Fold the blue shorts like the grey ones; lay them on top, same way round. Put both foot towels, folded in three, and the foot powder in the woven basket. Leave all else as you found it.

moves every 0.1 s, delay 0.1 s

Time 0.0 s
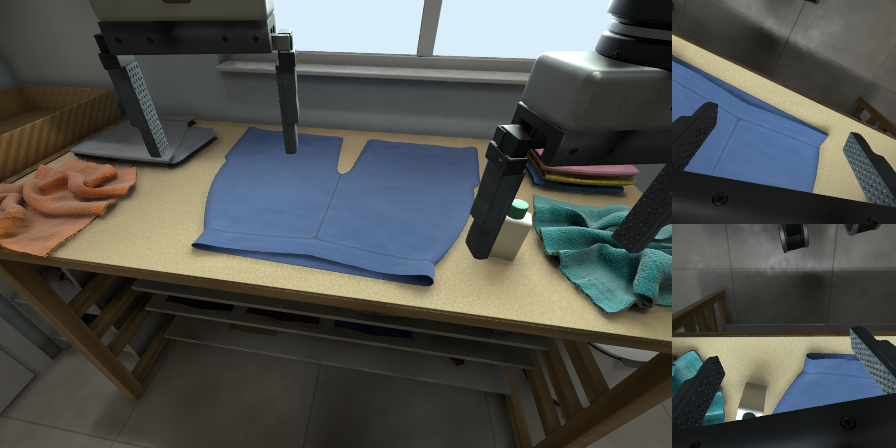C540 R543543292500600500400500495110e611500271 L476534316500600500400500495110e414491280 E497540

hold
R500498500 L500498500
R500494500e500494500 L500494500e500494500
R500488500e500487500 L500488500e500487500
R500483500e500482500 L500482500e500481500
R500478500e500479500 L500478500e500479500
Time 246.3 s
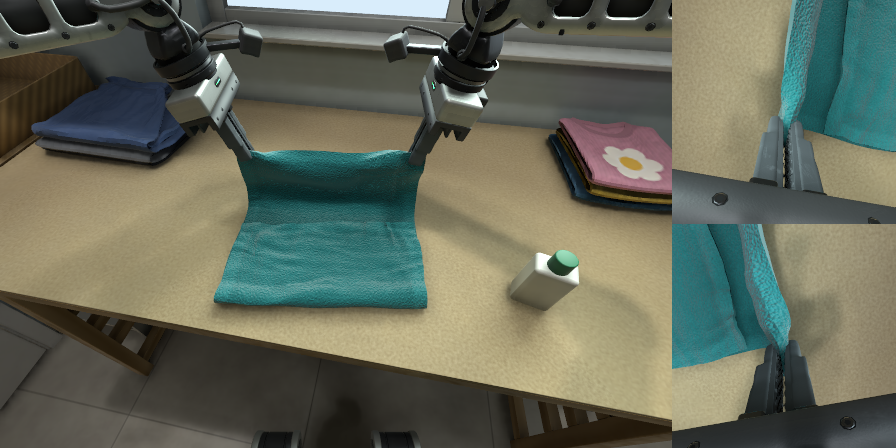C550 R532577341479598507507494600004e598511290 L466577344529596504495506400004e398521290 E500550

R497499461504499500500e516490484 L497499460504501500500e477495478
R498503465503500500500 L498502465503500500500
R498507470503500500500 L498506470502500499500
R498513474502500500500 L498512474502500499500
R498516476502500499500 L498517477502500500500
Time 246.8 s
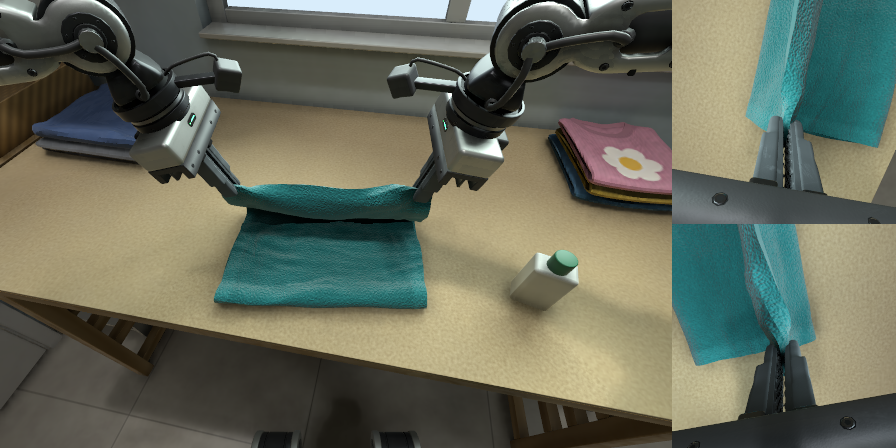C550 R531579323480597514506487599004e605509284 L465578326530595510494513401004e388521279 E500550

R498517479502500500500 L499518479502500500500
R499518481502500500500 L499518481502501500500
R499519483502500500500 L499519482502501500500
R499519484502500500500 L499519484502500500500
R499519485502500500500 L499519485502500500500
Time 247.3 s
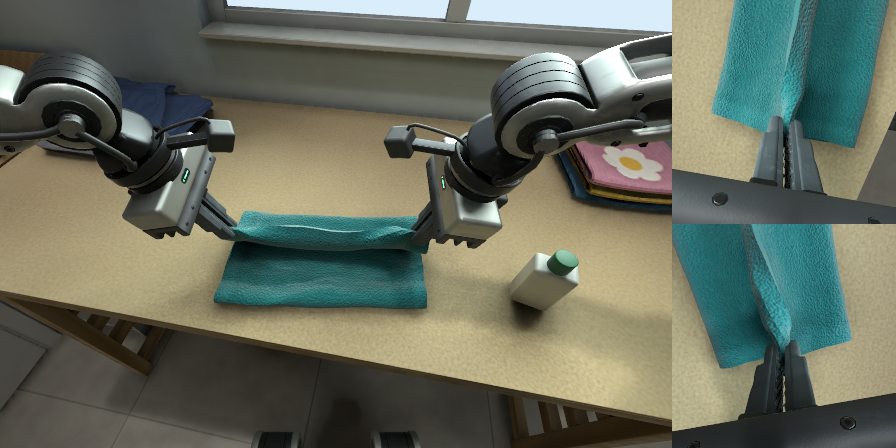C550 R530588312480596517506484598004e606512284 L464588315530594514494516402004e384526275 E500550

R499519487502500500500 L499518487502500500500
R499516489e497505504 L499516489
R499512491501500500500 L499513492501500500500
R500507495 L499507495
hold
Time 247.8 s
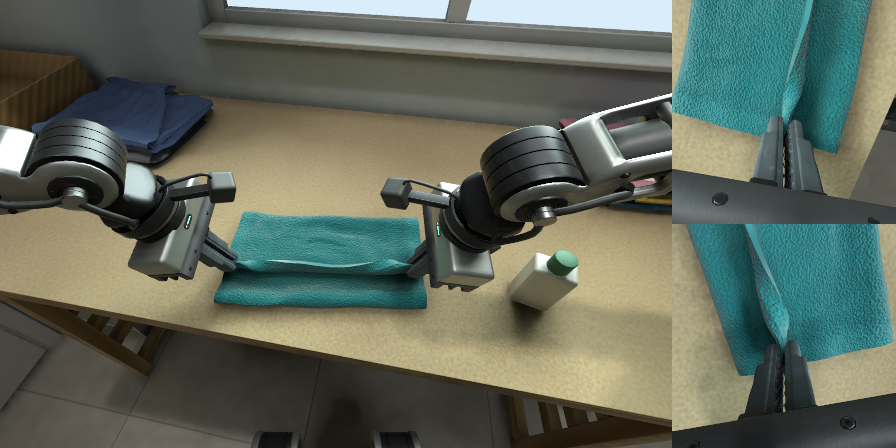C550 R529597306480596520506481598004e606516286 L463596309530594516494519402004e382529272 E500550

hold
R500500501
L500500500
R500500499 L500500497
R500500496499500500500 L500500493499500500500
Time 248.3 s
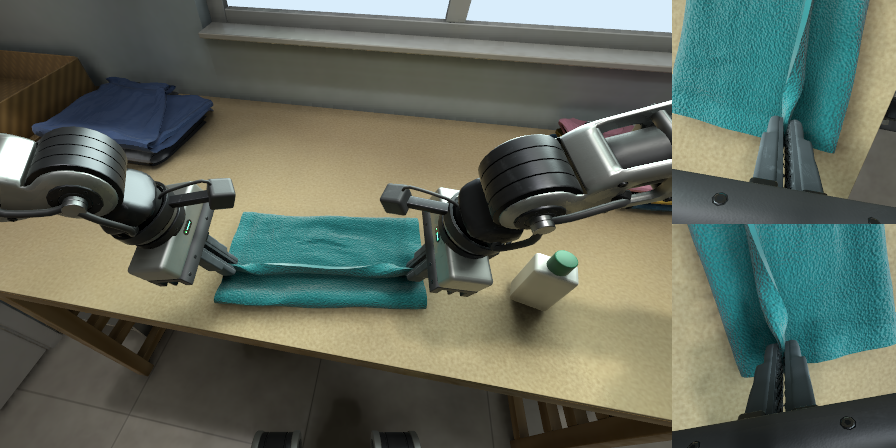C550 R529597306480596519506481598004e606516286 L463597308530594516494519402004e382529272 E500550

R500500495498500500500 L500500490498500500500
R500500494497500500510 L500500490497500500510
R500500493495500500507 L500500489495500500507
R500500491493500500511 L500500489493500501508
R500500490491500500500 L500500489491500501500e503495504
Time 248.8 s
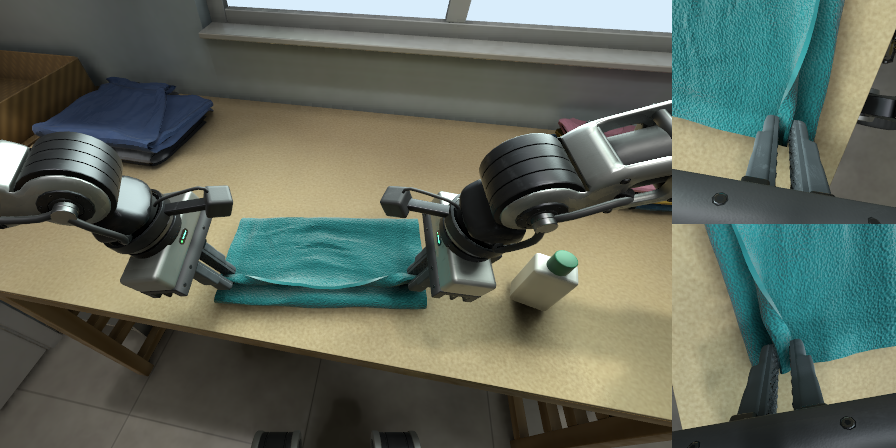C550 R529597302480597512506489599013e606516286 L463597303529595509494511401022e382529272 E500550

R500500488490500501519 L500500489490500500510
R500500488491500501500 L500500489491500500500
R500500488492500500500 L500500489492500501500
R500500488494499500500 L500500489494500501500
R500499488496499500500 L500500489496500500500
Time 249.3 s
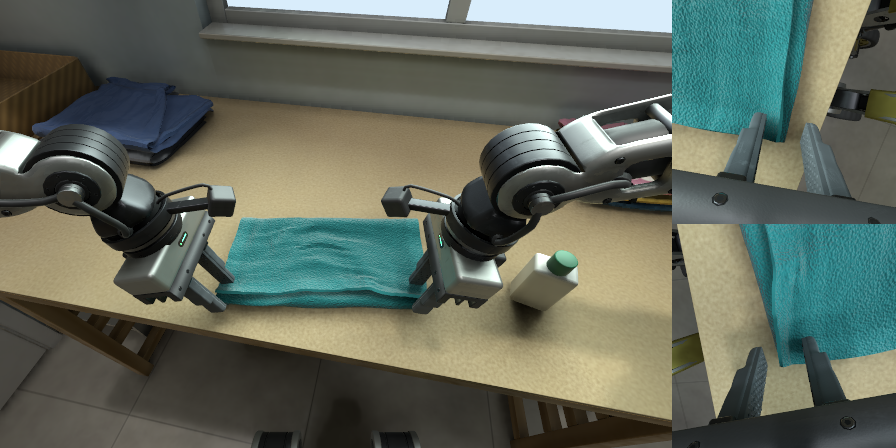C550 R529597296479598497506504600032e606516285 L463597297528596494494496400032e383528273 E500550

R500499489498500500500 L500499490497500500500
R500498492499501500507 L500498492498500500507
R500495496499500500500 L500495497
R500491500499500500507 L500491500500500500506
R500489502e501492497 L500489501
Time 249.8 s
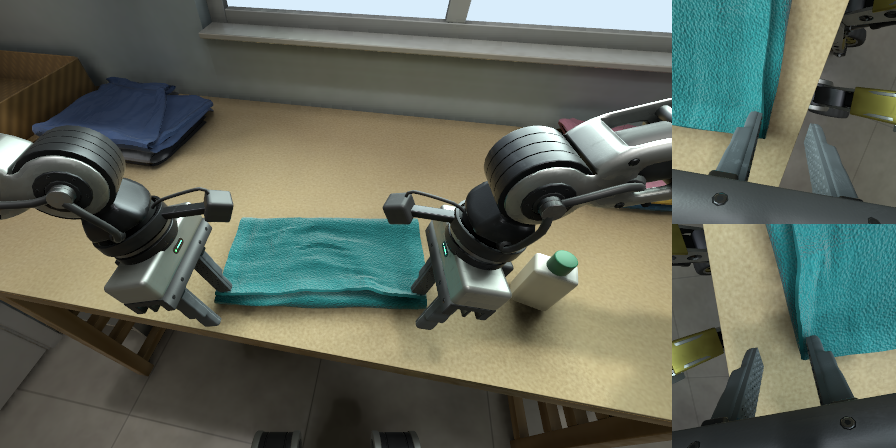C550 R529595293479598494506507600045e607516285 L463594294528596492494493400045e382528272 E500550

R500489502e500492497 L500489501
Re499495499 L500493501
R500498500
L500500500
R500500500
hold
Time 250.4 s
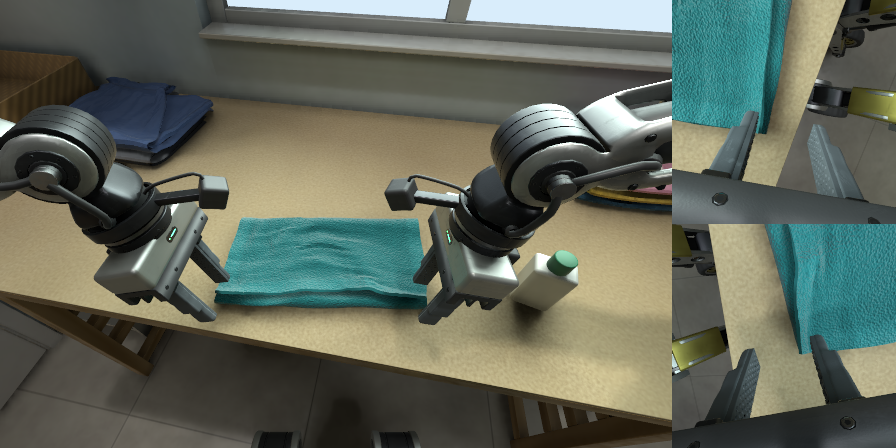C550 R529592293479598494506507600045e607513284 L463591294528596492494493400045e382526272 E500550

R500501500 L500501501
Re499497502 Le501494501
Re498494504 L500501500e501490502
Re498492505 Le501489502
Re497491505 Le501489503
Re497491505 Le502489503
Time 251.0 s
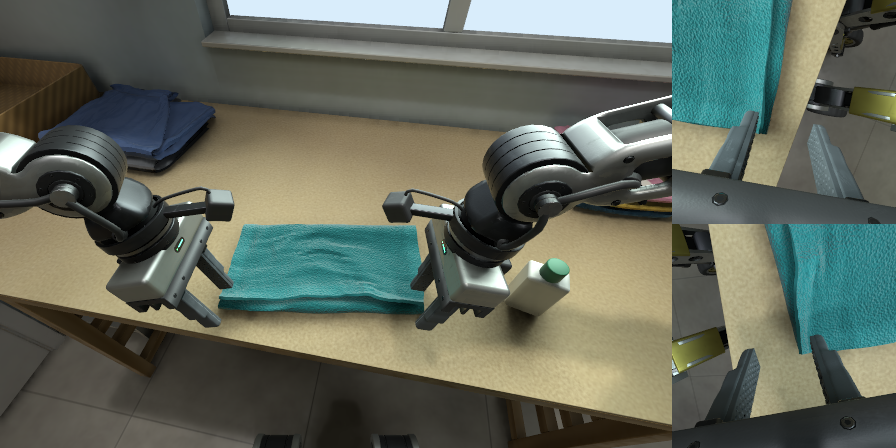C550 R529598293479598494506507600045e606516286 L463598294528595492494493400045e383528273 E500550

R500500501e497491505 L500500500e501490503
R500499500e498493503 L500499500e501491502
Re499496502 Le501494501
hold
hold
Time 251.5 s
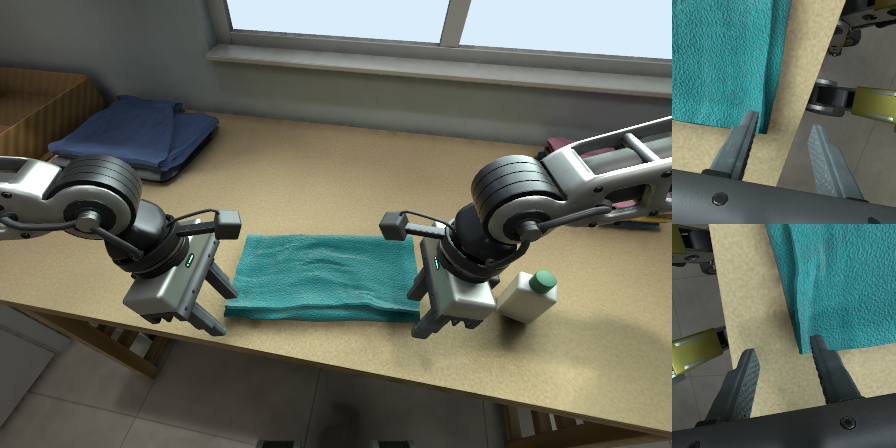C550 R529604293479598494506507600045e605520287 L463604294528596492494493400045e383531274 E500550

hold
hold
R496500503502499500505 L504500503502499501506
R491501506505499500510 L509501506504499502511
R487502507506498500500 L514502508506499503500
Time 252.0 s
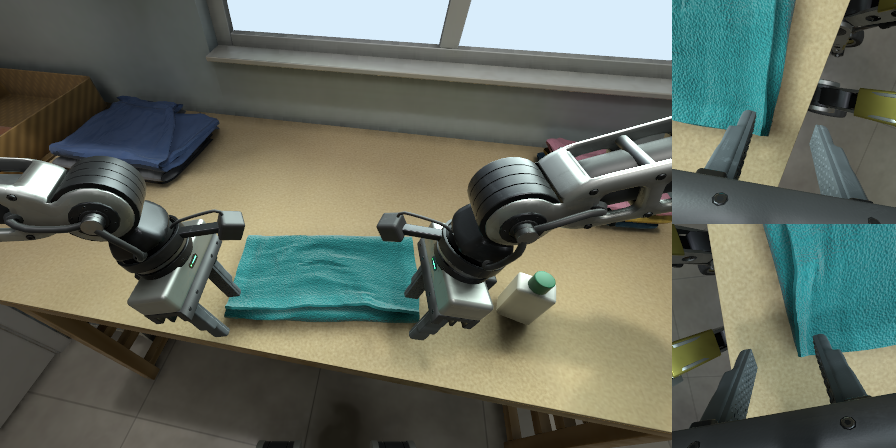C550 R527604294479598497505504600055e603520289 L465604296527596495495496400056e385531276 E500550

R485502508507498500506 L516503508507498503505
R484502509507498500500 L516503509508498503500
R485503508507499500505 L515503509507499503505
R489504507506499500500 L512503507506499502500
R493505505505499501500 L508505505505499501500
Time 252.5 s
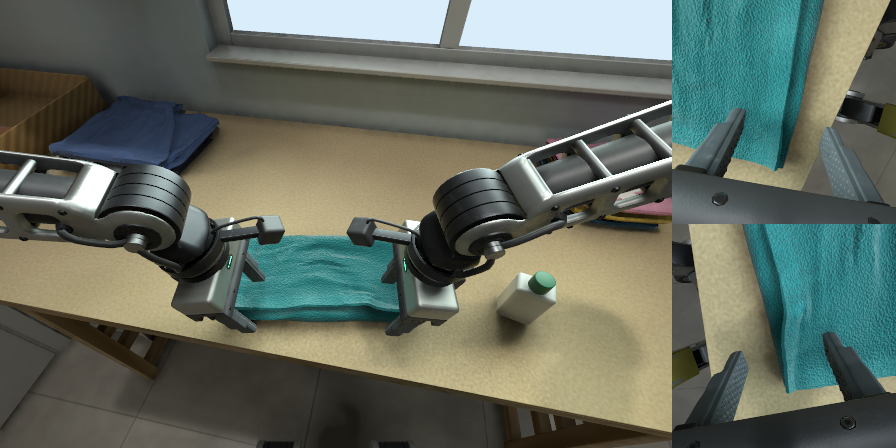C550 R520606298479598508502492600066e596521294 L473606300522597507498508400066e393532285 E500550

R496508502504499501500 L504509502503499501500
R499511500502500500500e494504504 L501512500502500501500
R500514500e494505504 L499514500
R500514500501500500500e497511502 L499514500501500500500
R501512500e499510501 L500512500e501506501
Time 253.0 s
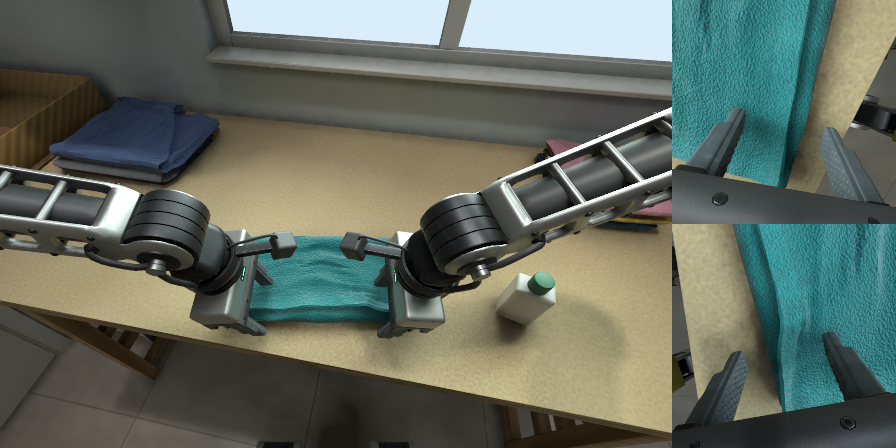C550 R519612299479597512502488599066e594524296 L474612300521597511498512401066e395535287 E500550

R501508500 L500508500e501502501
R500506500 L500506500e501501501
R500505500 L500505500
hold
R500502500
hold
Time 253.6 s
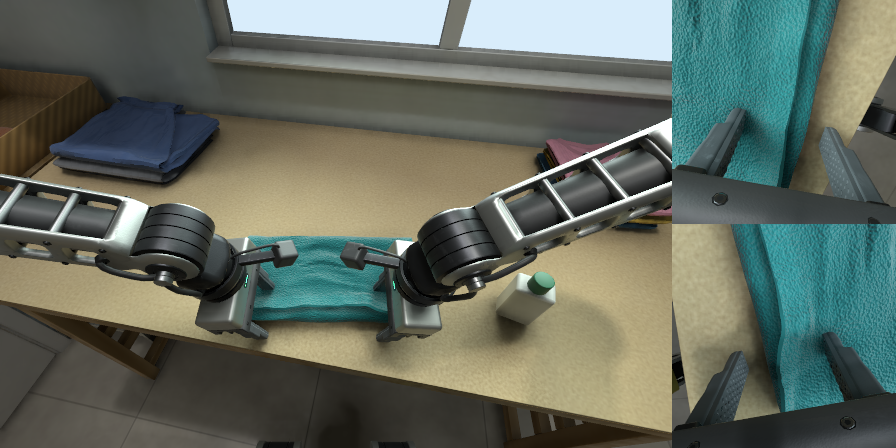C550 R519615299479597513502487599066e593527297 L474615301521597512498512401066e395536288 E500550

L500502500
R500502500500500500493 L500502500500500500493
R500502501 L500502502
R500501502500500500492 L500502503501500500492
R500501504501500500500 L500501504
R500501504502500500493 L500501504501500500493
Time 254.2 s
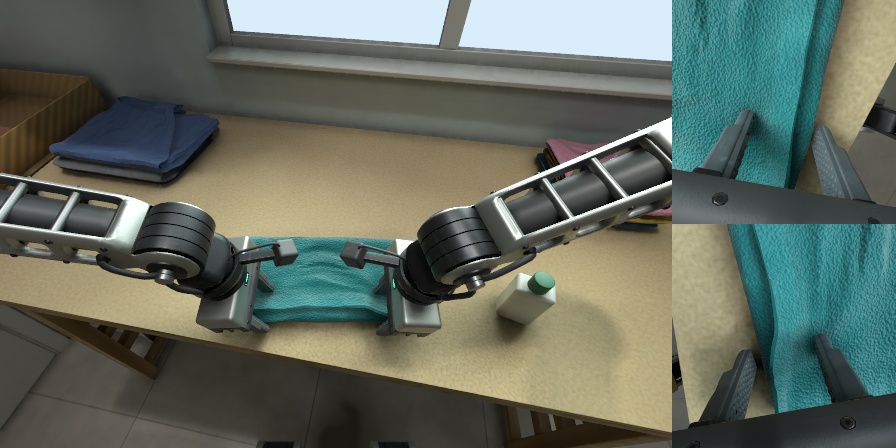C550 R519615300479597514502486599051e593527297 L474615301521597513498513401052e395537288 E500550

R500501506 L500501506502499499500
R500501505502500500490 L500501505502500499490
R500500506502500500490 L500501506502500500490
R500501503502500500497 L500501504502500500496
R500501505503500500500 L500501505504500500500
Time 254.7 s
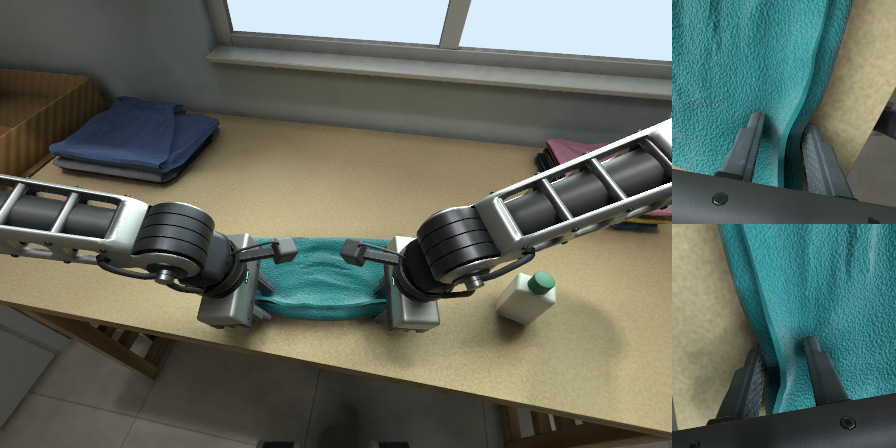C550 R519615302479596517502483598031e593527297 L474615304521596516498517401031e395537288 E500550

R500501504504500500492 L500501504504500500493
R500501505505500500500 L500501504504500500500
R500501504505500500495 L500501504504500500495
R501500505505500499500 L499501505505500500500
R501500505505501500492 L499501504505500500494
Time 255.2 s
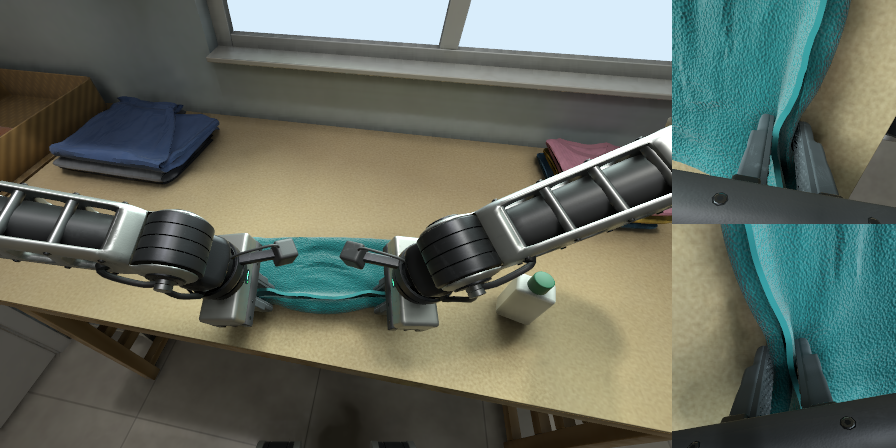C550 R519615304479595525501475597020e593528297 L474615306522595524498525403019e395538287 E500550

R500501504505501500500 L500501505505499500500
R501501504505500500492 L500501504505499500494
R501501504505500499500 L500500504505500500500
R501502504 L499501503504500500500
R501503503502500500500
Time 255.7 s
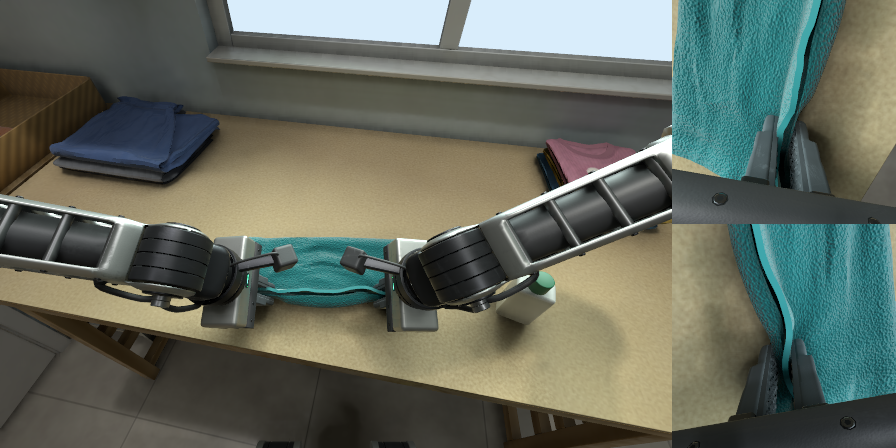C550 R519614306479592533502466594013e593530297 L474614307522592532498533406011e394540287 E500550

R501503503501500500500
R502503502500501499504
R502503502500501499490
hold
R502503502500500499494
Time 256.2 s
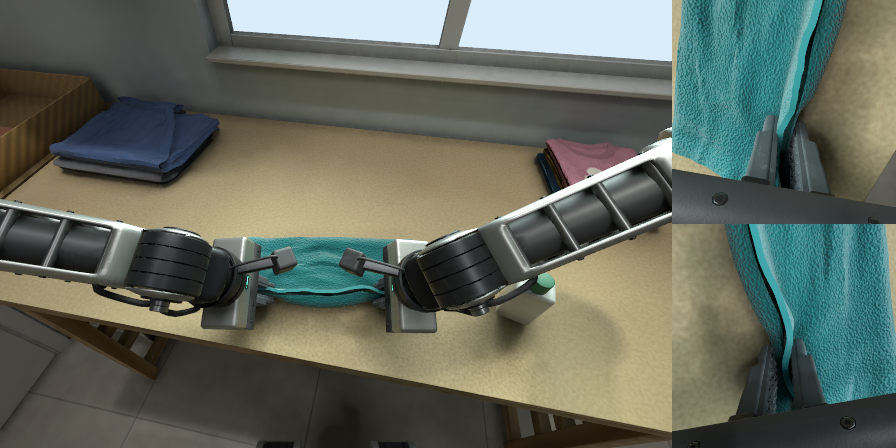C550 R519614306479591535502465594011e594530297 L474614307522592533498534406011e394540287 E500550

R502503501500500499494
R502503501499501499494
R502504501499501499500
hold
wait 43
L499501502500500501494
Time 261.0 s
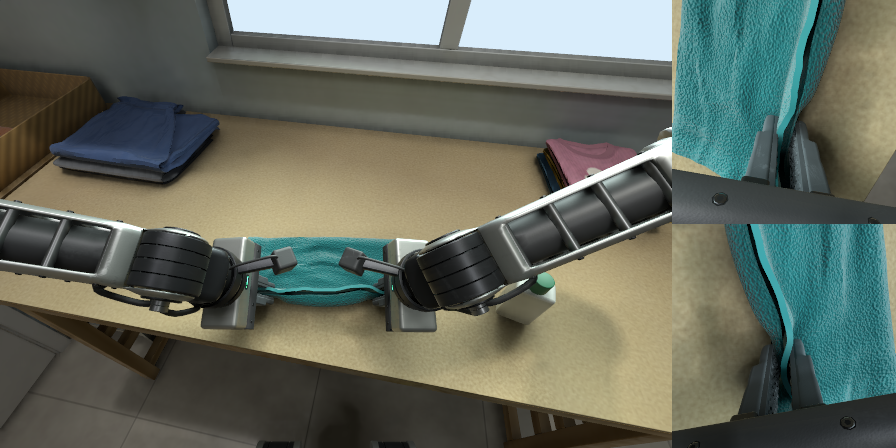C550 R518614306479591534502465594011e593530297 L474614307522592533498534406011e394540287 E500550

L499501502500500501494
L499501502500500500495
L499501502500500500495
L499501502500499500495
hold
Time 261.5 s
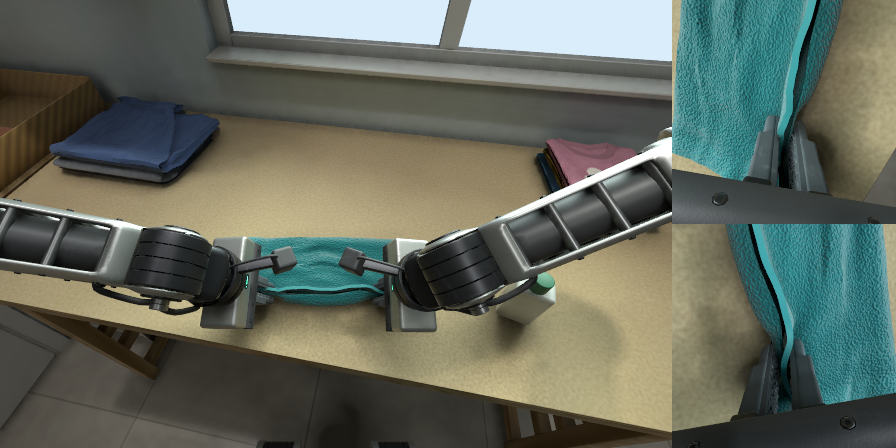C550 R518614306479591534502465594011e593530297 L474614307522592532498534406010e394540287 E500550

hold
R502499503 L500497503501500501500
R502495504500500499500e500492500 L500493505
R502490506e501488499 L500488507e501490502
R501486507501500500500e502487498 L500485508501499501500e501487503
